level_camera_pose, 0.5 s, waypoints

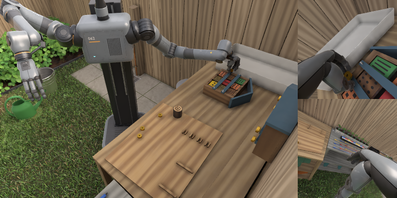R -518 593 727, 1 100 0, 37 -1 -93, 96, tips 17 -13 122, 29 106 123, 6 107 125, -18 107 121. L 505 848 1158, 0 100 -3, -83 -2 -56, 33, tips 17 -22 124, 26 -72 125, 6 -71 124, -13 -40 67. Base. Camera 946, -4 68 73, 100 5 0
R371648432501600500537499407096t500500500i500500500m500500500r500500500 L626712539500600497417498444033t500500500i500500500m500500500r500500500 B500500500

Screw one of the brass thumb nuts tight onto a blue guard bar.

L626712540500600499462499408034t500501500i500499500r500500499
